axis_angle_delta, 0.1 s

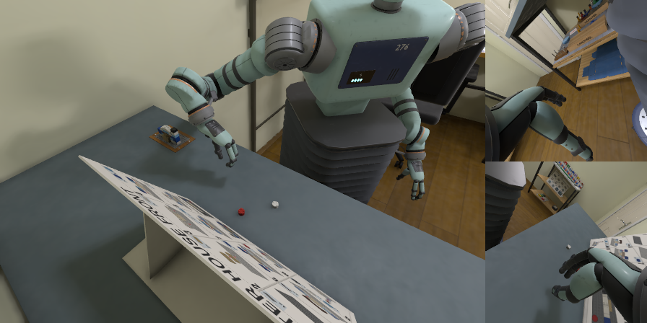R 224 -425 866, -1 0 -100, 77 64 -1, 23, tips 13 22 104, 20 57 105, 5 58 105. L 174 250 571, -1 0 -100, -100 0 1, 81, tips 13 10 103, 18 -89 104, 3 -90 105. Base. Camera 692 -418 1286, -73 6 -68, 12 99 -4

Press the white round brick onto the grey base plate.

right position: 2.9 2.3 -0.5; rotation: 0.00 0.00 1.00 15.5; gripper: 2.6; thumb: 0.0 -0.3 0.0; index: 0.0 0.2 0.1; middle: 0.0 0.1 0.1
left position: 0.0 0.0 0.0
base: 0.0 0.0 0.0
